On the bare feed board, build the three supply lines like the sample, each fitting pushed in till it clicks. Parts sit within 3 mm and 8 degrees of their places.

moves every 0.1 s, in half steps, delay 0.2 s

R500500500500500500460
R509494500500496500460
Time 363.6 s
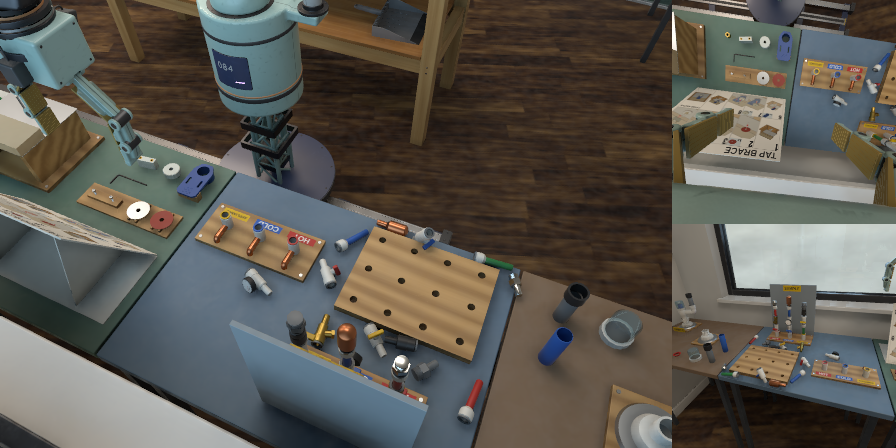C552 R390652414500600500591500459176e408507514

R526484497499490498460
R553486493498484497460
R582502490498480497460
R597520488500478496460
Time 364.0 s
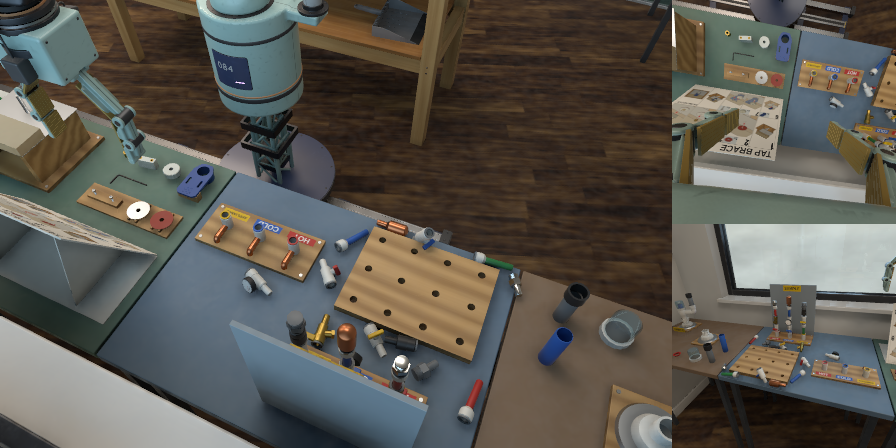C552 R393650414501600499593499464155e409507515

R601530488500480496460
R596534487497482495460
R599538487497482495460
R594540488499482494460
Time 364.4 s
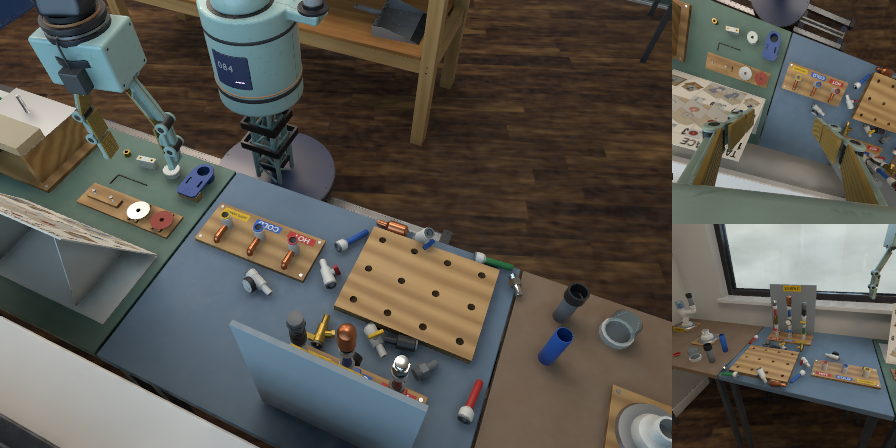C552 R411653412502600499597497477114e417507513

R594544488499484494466
R594546488498484492500
R594546488496484493500
R592550487497484495500
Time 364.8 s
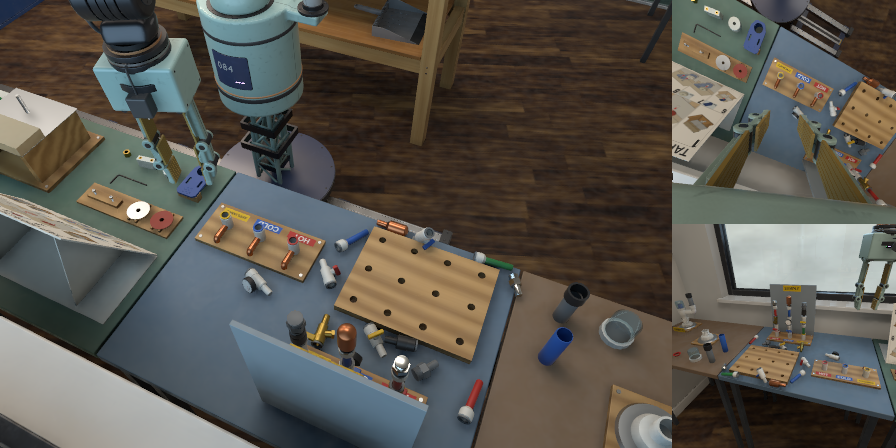C552 R434663409505600499600495492051e426511507

R591550490497484495500
R590554488498484492500
R587556487498486492500
R585558488497486495500
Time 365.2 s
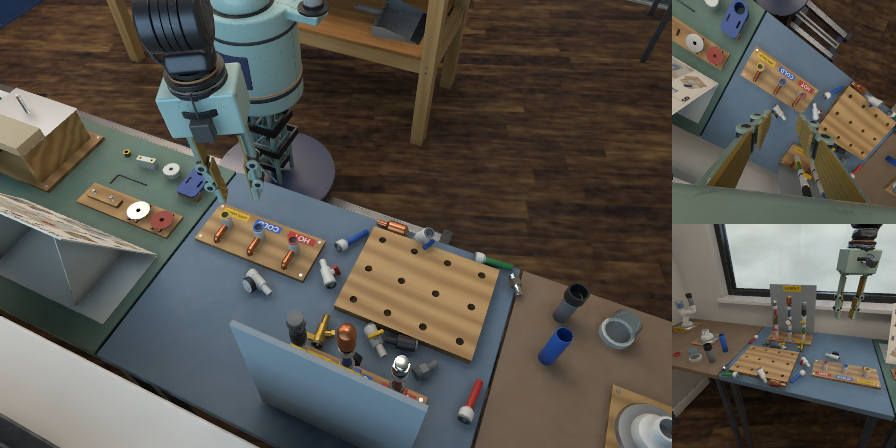C552 R452672407507600499600493503051e436516501

R586558490497484495500
R583562487496484493500
R578568488496484493500
R573570491497484495500
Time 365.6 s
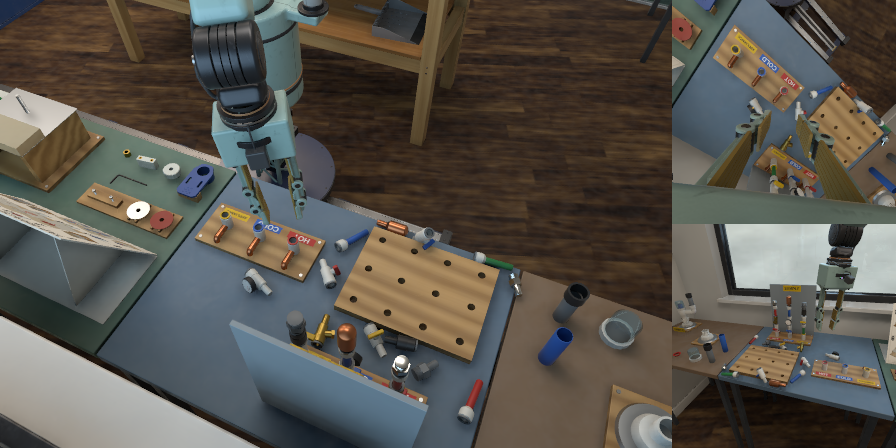C552 R473686404510599499598490516051e445524493

R564570491497486495500
R549564493497488495500
R532556496497490495500
R517544497497494495500
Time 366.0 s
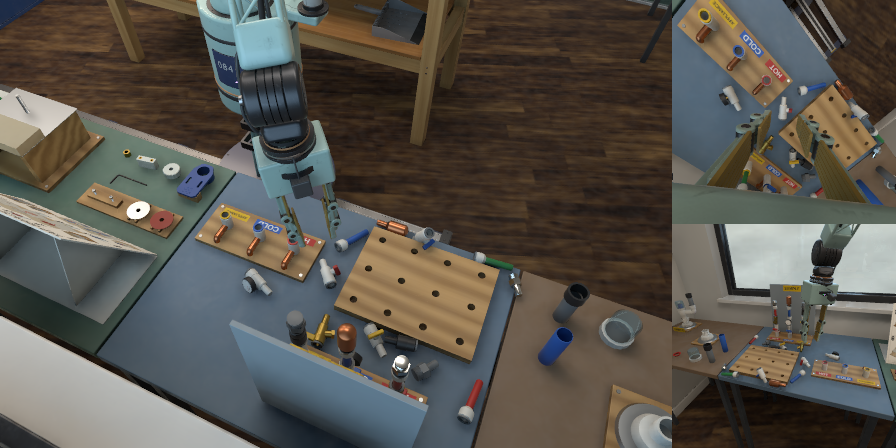C552 R488701402512599500596488527051e455534485

R508530498498496497500
R503516501
hold
R497502499499500498500
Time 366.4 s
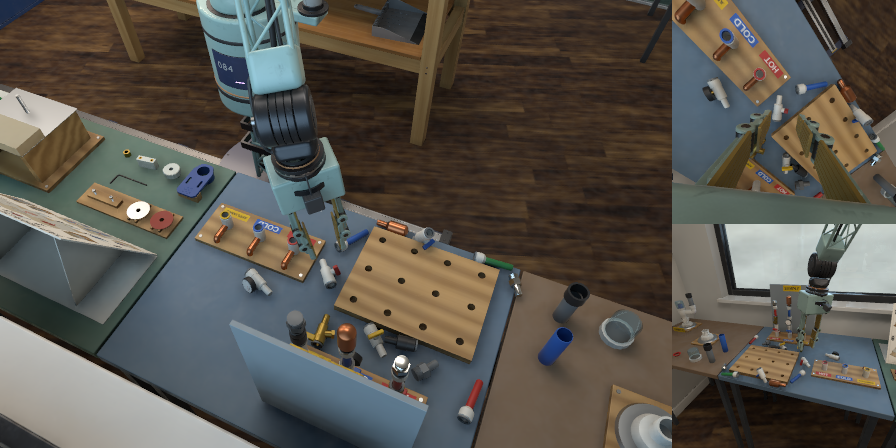C552 R491709402514599500594487531051e458540480

hold
R500500500
hold
hold
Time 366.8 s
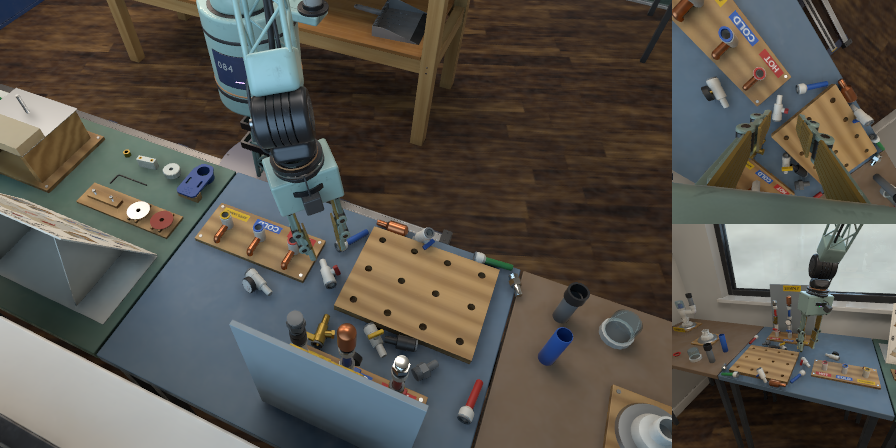C552 R491710402515599499594486532051e457540480

R500518500
R502536499
R503550498
R503552501
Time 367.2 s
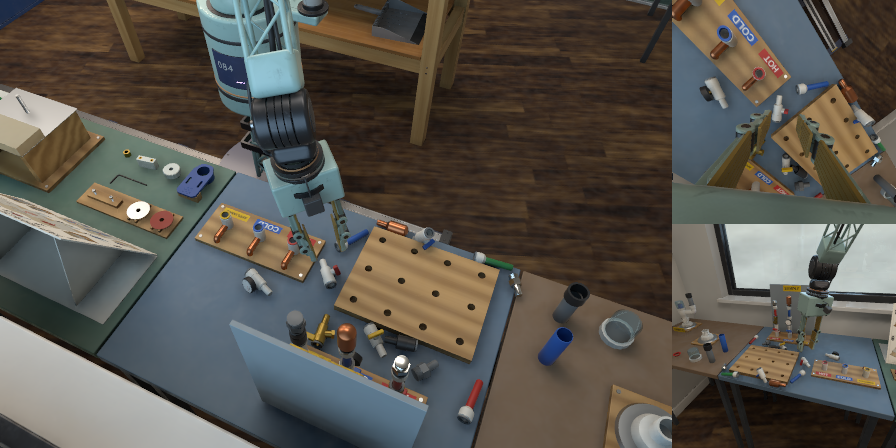C552 R491711402515599499594486532051e458541480

R503552501
R502548499
R502542499
R500538500
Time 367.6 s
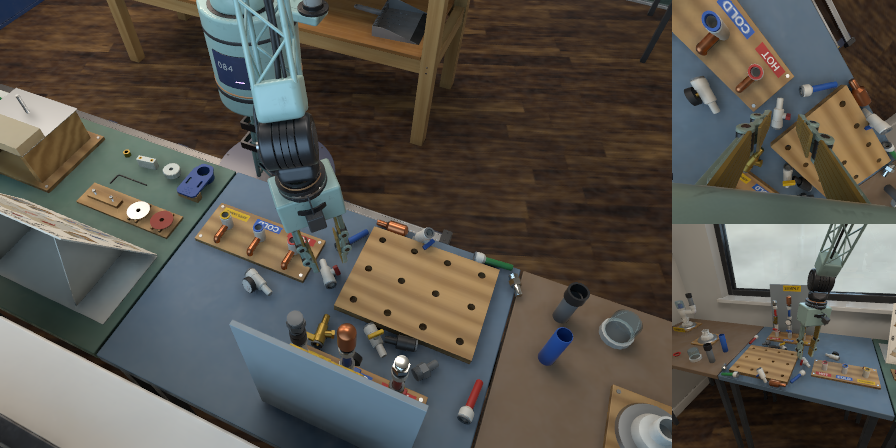C552 R492723402515599500594486531051e459548475

R501532502
R500528500
R502518499
R502510499
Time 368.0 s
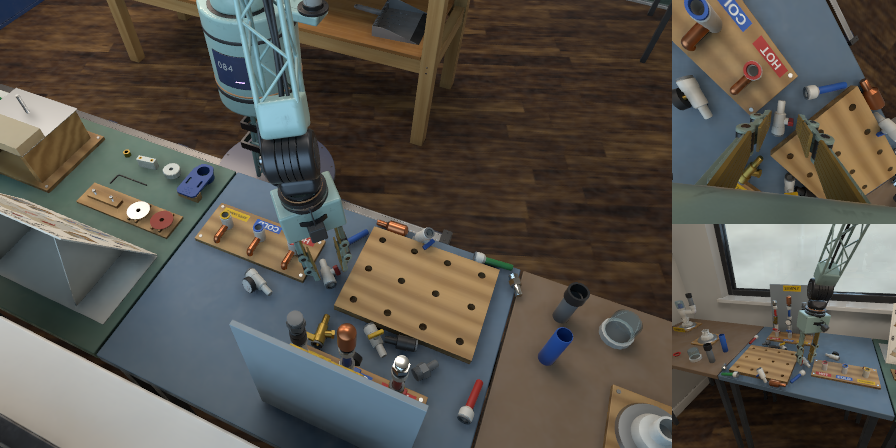C552 R492731402515599500594486532051e461553471

hold
hold
hold
R500500500500500500460
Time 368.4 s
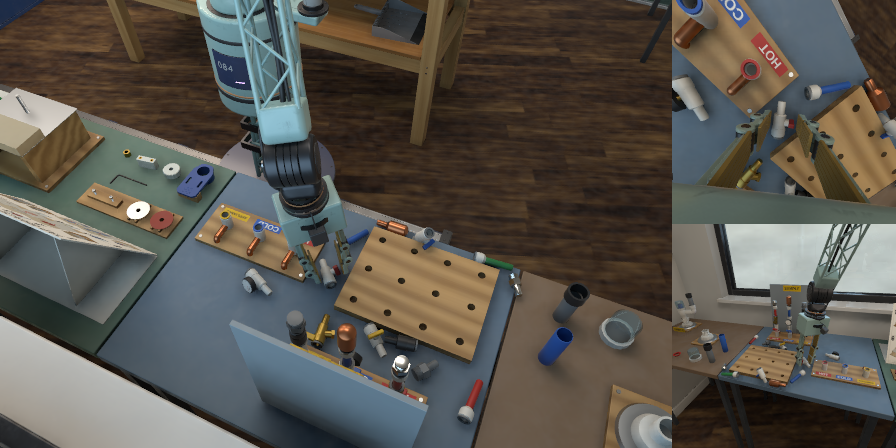C552 R492733402515599500594486532051e461555470

R500500500500500500460
R500500500500500500460
R500500500500500500460
R500500500500500500490
R500500500500500500490
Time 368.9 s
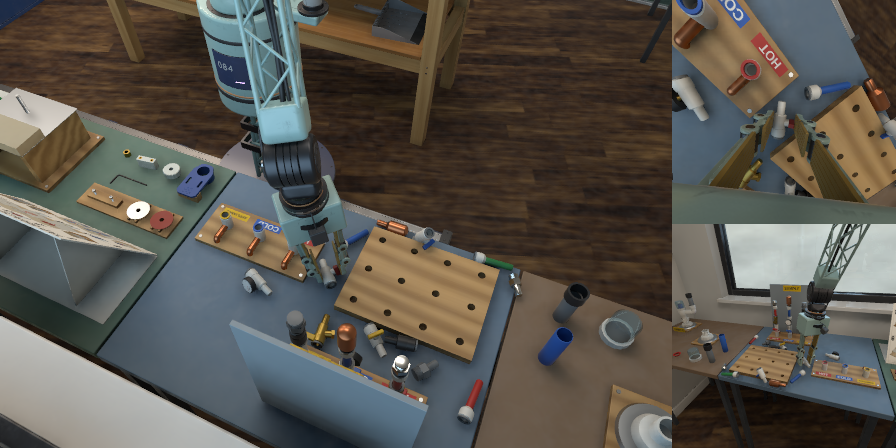C552 R492733402515599499594486532041e461555470

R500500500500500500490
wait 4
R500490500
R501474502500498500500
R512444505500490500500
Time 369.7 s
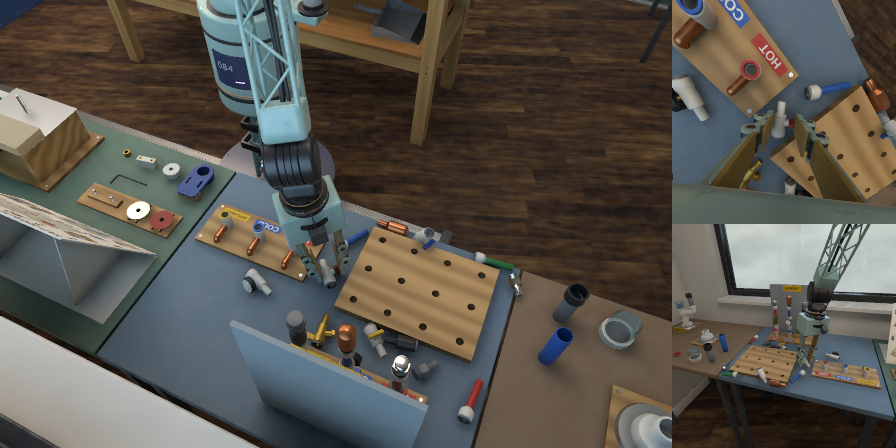C552 R492733402515599500594486532040e461555470

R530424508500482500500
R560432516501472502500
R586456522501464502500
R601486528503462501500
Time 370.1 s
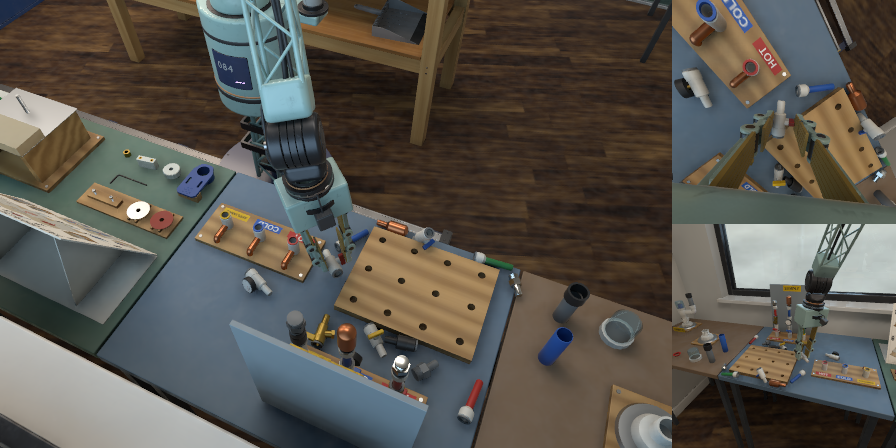C552 R497721403515599500590486540042e461548475

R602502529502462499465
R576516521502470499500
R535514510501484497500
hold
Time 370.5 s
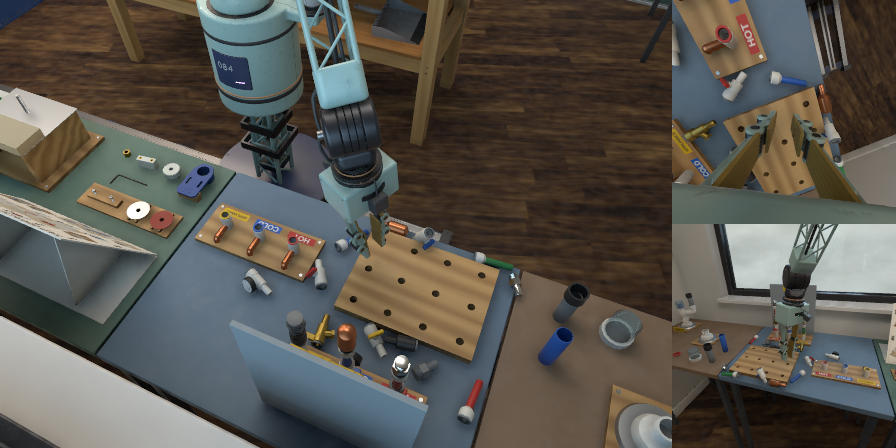C552 R517718409513599505576487564031e474547479

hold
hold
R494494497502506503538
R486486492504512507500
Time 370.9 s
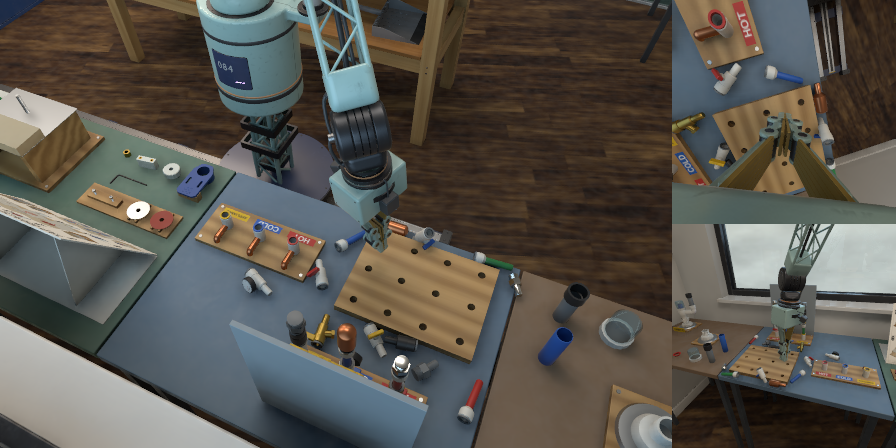C552 R520719409513599505573487567000e476549479

R468484481508520509500
R450484469511526512500
R439488461512530514500
R433494460512530514500
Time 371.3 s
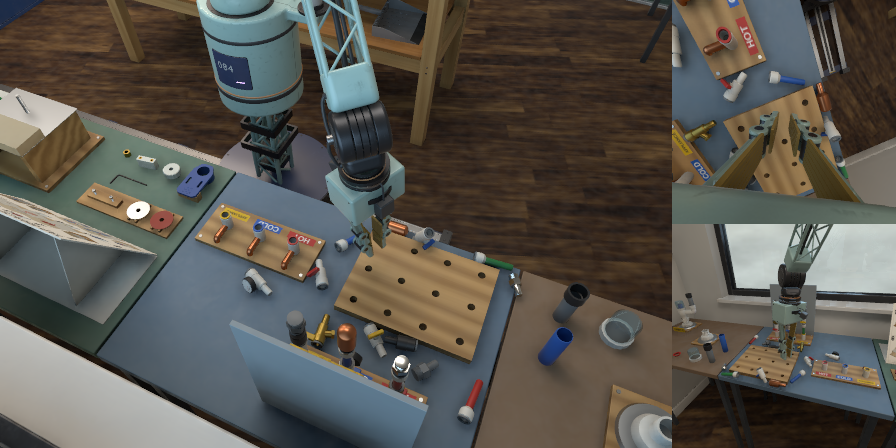C552 R515716407509599508581488558029e476550479

R432502461511530515500
R433508460511530515500
R439514466511526515500
R449522471510524513500
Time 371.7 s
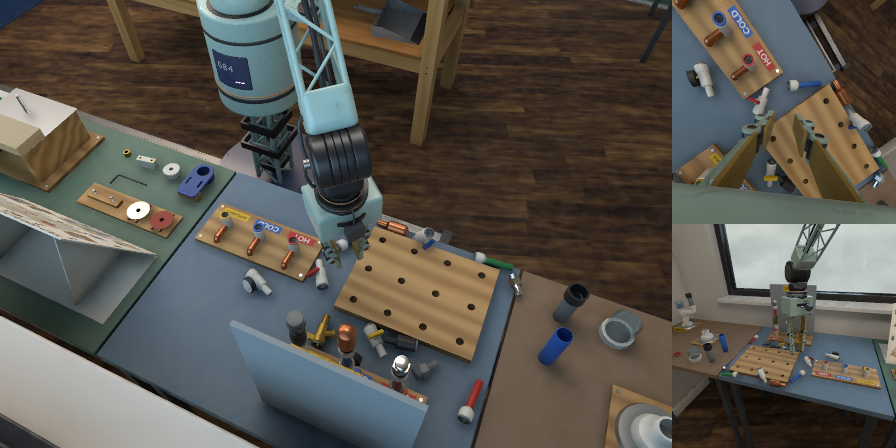C552 R501715398502599516593492537038e470555472

R463528480507520512500
R476530486505516509500
R487528494504510507500
R492520498500506504500
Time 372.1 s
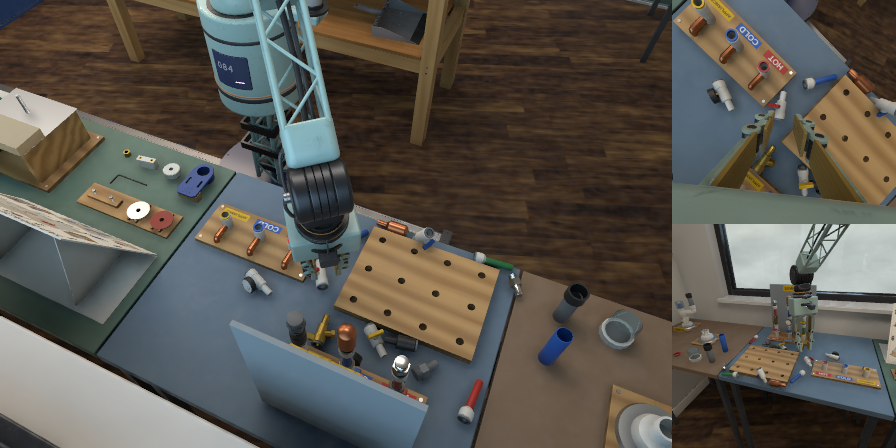C552 R491719392498597523598498520038e466565464

hold
hold
hold
hold
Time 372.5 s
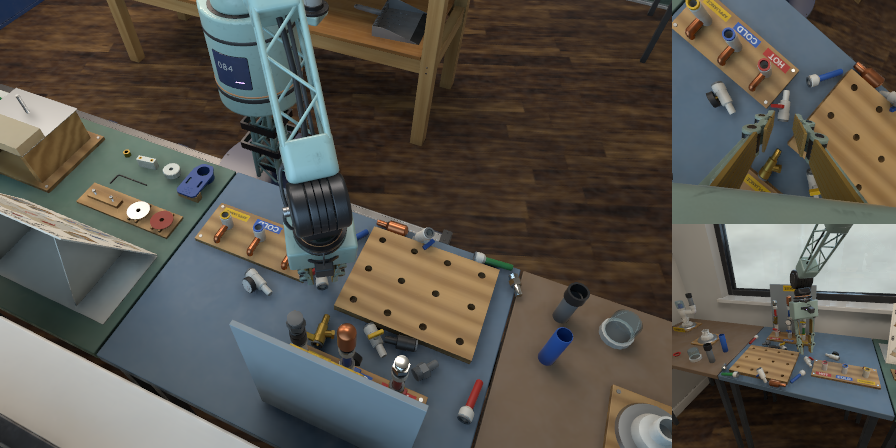C552 R489723392496597524599500516038e466570462

R498514501
R499528503
R499540503501500502500
R499540503
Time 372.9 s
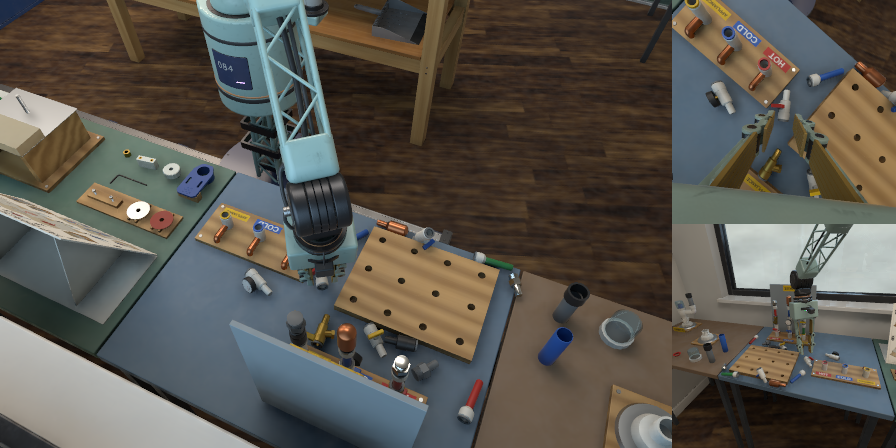C552 R489725392496597524599500516038e466570462

R499534503
R501526502
R500514500
R500508500
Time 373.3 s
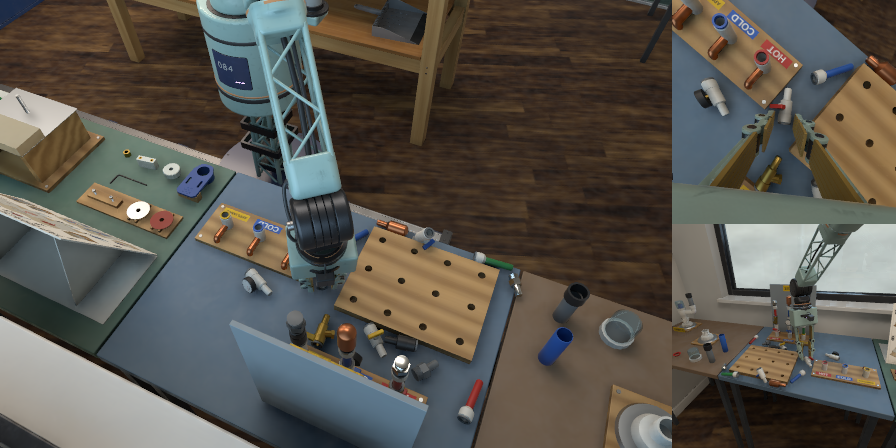C552 R489733392495597524599501516038e467576459

R500504500
R500502500500500500462
hold
hold
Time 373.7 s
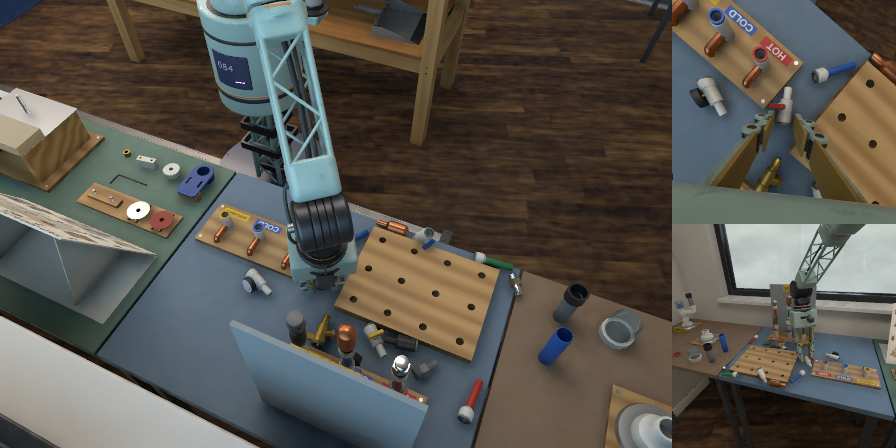C552 R489734392495597524599501516038e467577459

hold
hold
hold
hold
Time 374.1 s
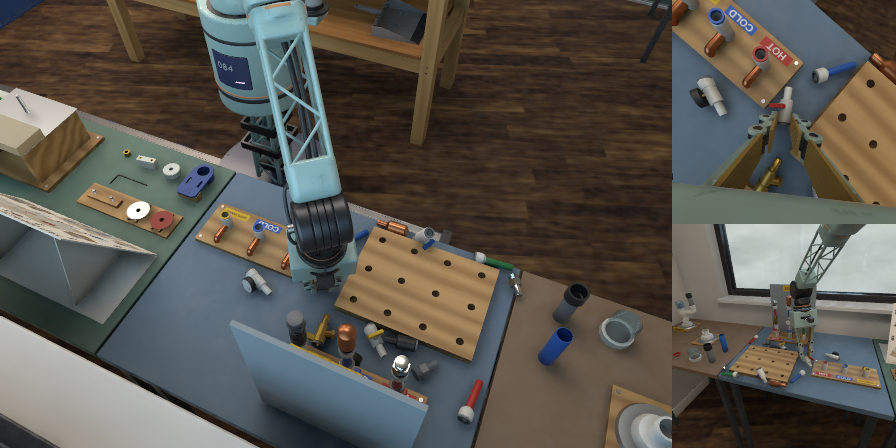C552 R489734392495597524599501516024e467577459

hold
R500492500
R500482500
R500458500497502502500
R499440503491506505500
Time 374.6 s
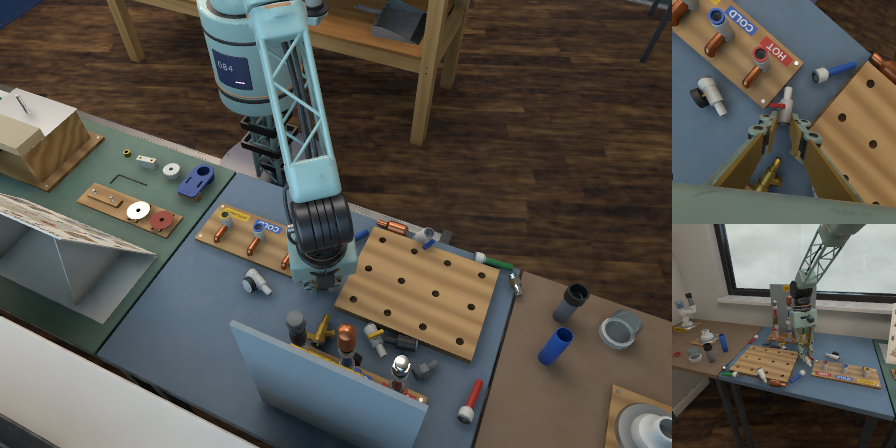C552 R489734392495597524599501516023e467576459

R496432509477516513500
R492440514466526522500
R490448519464528525500
R489456520464526525500
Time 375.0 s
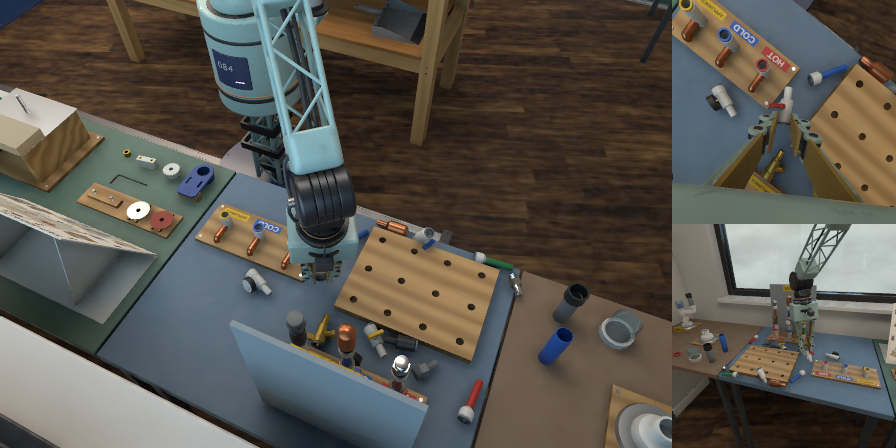C552 R488723393493598516599505510023e467564466

R490466522467524523500
R491470521469524522500
R490474519471522521500
R491474521471522521500
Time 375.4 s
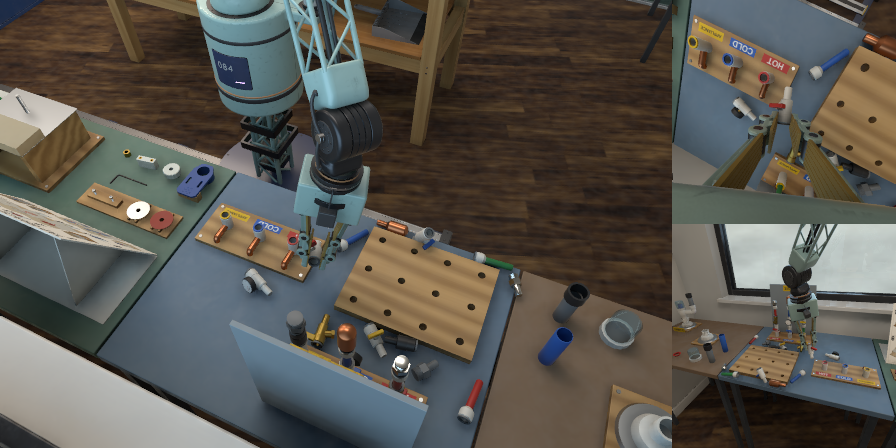C552 R486713397479597493597520486023e473547480

R490476522471522521500
R490478522471524521500
R490480522469524522500
R488480523467526523500
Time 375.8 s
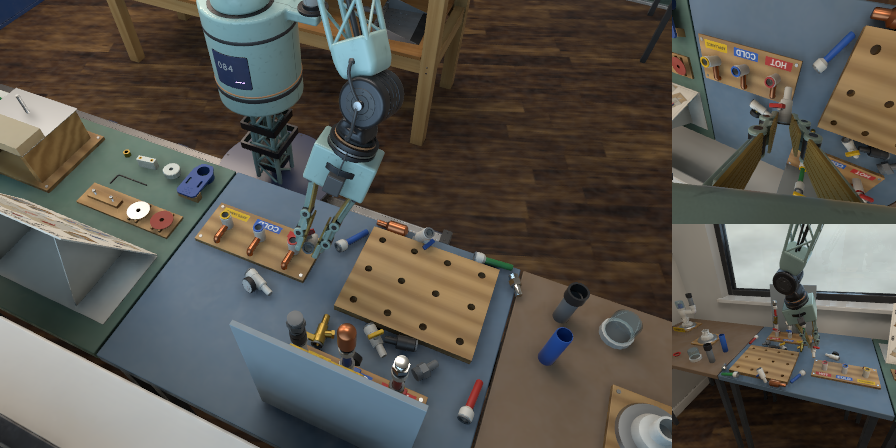C552 R484708401466592478591526468023e481540489

R486482524464528525500
R486482529460530527500
R486484529459532528500
R486486529457532529500
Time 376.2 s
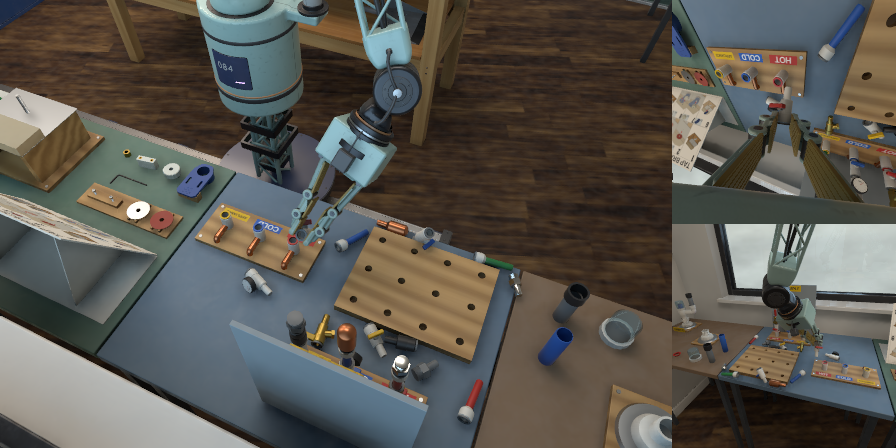C552 R481704407447577465577527443023e491541494

R485494527458532531500
R488500528458534531500
R491510524461532529500
R492518518464528525500
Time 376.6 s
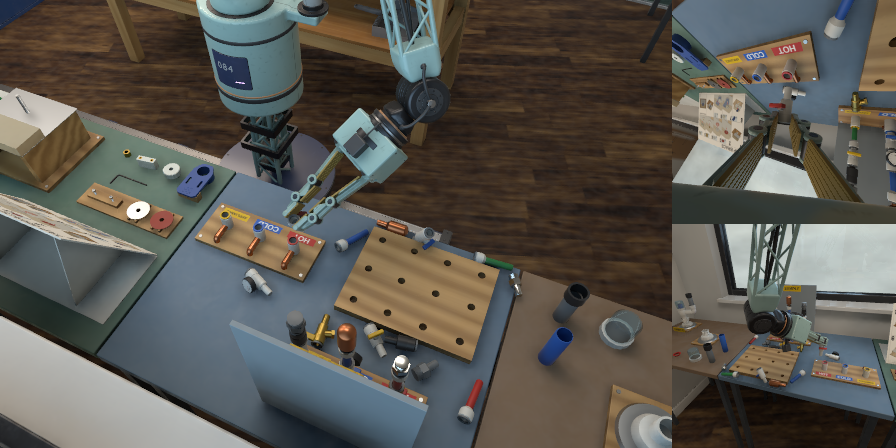C552 R478700413426554460557518420023e505552494

R494526513471520521500
R495532507479514516500
R498526504487508510500
R500518500
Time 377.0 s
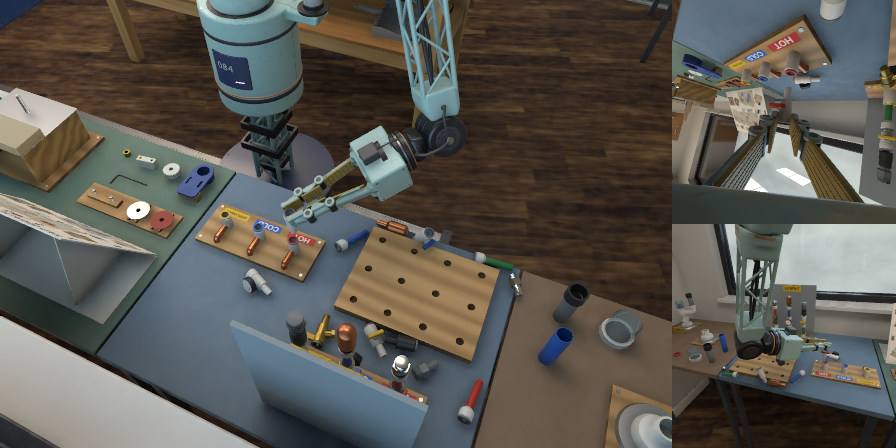C552 R476703417412532466537504407023e517571488

hold
R500502500
hold
hold
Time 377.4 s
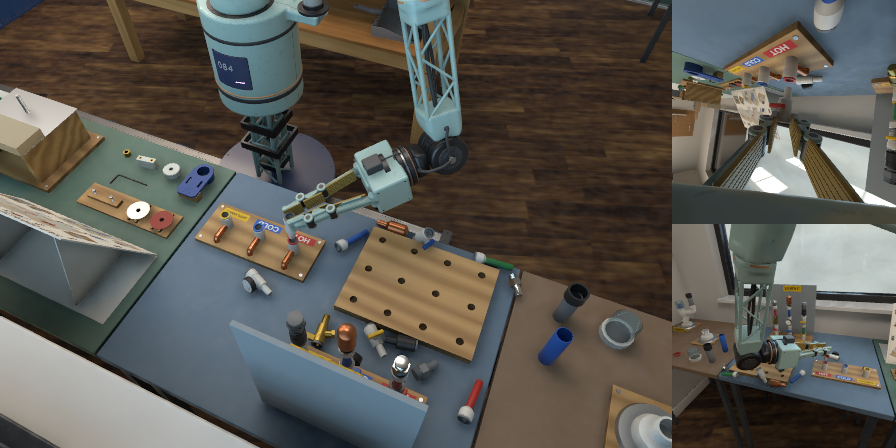C552 R476707418409525467534500406023e520580485

R500506500502502499500
R499514498503502498500
R499516498
R498516501
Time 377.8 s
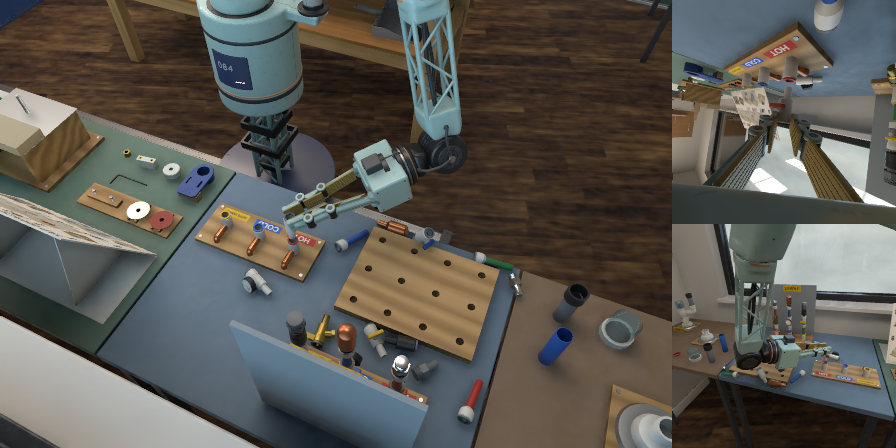C552 R476708418409526468534500406023e519579485

R501516502
R500518500
R500520500
R500522500
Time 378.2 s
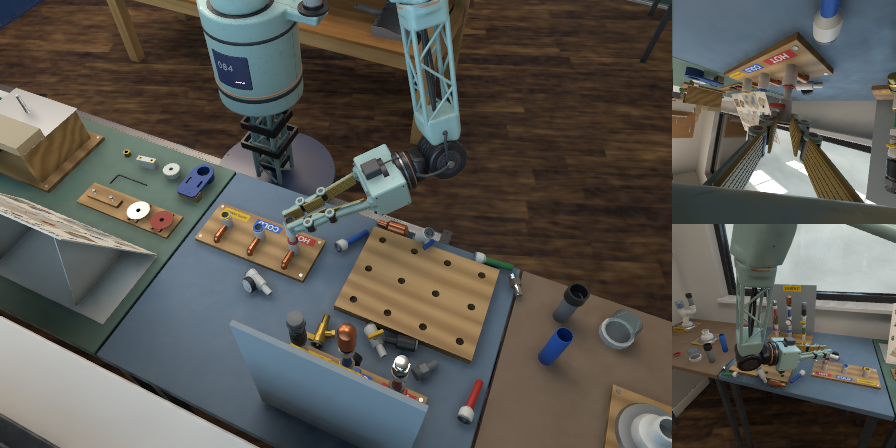C552 R476711418409527468533501406023e520582484

R500520500
R497518499501500497500
R497518499501500495500
R496522498503500494500
